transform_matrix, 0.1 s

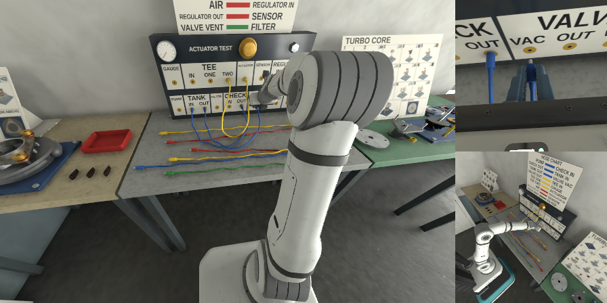R 696 -104 918, 73 -1 -68, -1 -100 1, 13. Base. Camera 6 139 1278, 72 -10 -69, -14 -99 0
matrix: 0.680 -0.006 0.733 0.696 0.003 -1.000 -0.011 -0.104 0.733 0.010 -0.680 0.918; gripper: 0.013
base: 0.000 0.000 0.000

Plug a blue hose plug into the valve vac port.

matrix: 0.675 0.002 0.738 0.702 0.010 -1.000 -0.006 -0.104 0.738 0.011 -0.675 0.916; gripper: 0.000
